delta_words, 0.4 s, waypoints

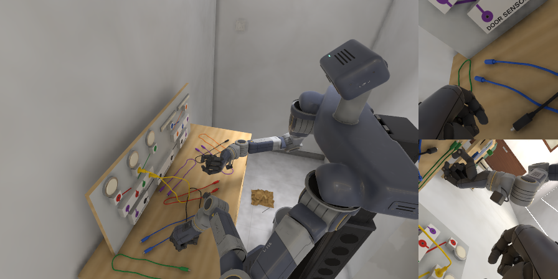R -23 645 705, -98 -19 -11, 11 0 -99, 11, tips 18 28 106, 18 65 107, 6 43 74, -10 40 66, -21 39 60. L -74 842 455, 1 99 -13, 100 0 5, 11, tips 17 -28 106, 17 -66 108, 6 -43 74, -10 -40 66, -22 -39 60. Base. Camera 878, 1 59 80, 100 -2 0

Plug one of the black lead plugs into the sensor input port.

R right 0 open 1t500500500i500500500m500500500r500500499l501500500 L down 39 near 5 ccw 1t500500500i500500500m500500500r500500500l500500500 B500500500
